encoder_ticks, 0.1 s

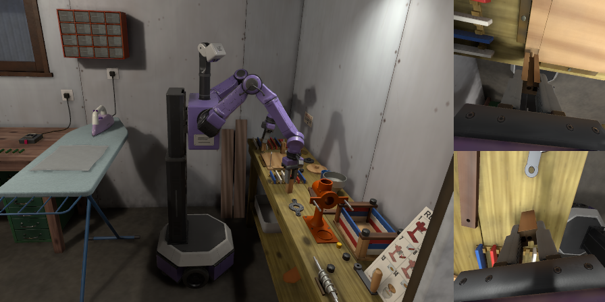R joints 143 4 -18 106 24 -44 -121, 473 -370 70, 0 0 -100, -96 -27 0, 26. L joints 127 23 45 103 -23 -81 -105, 438 108 108, -23 1 -97, 0 -100 -1, 26. Torso joints 659. Base. Camera 11 -1675 760, 10 92 -38, 100 -9 4
3671,2094,1847,3256,2319,1548,677,26,3496,2313,2565,3214,1782,1129,849,26,659,0,0,2048

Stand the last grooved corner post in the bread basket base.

3671,2094,1847,3256,2319,1549,676,0,3470,2306,2556,3214,1750,1159,845,0,659,0,0,2048
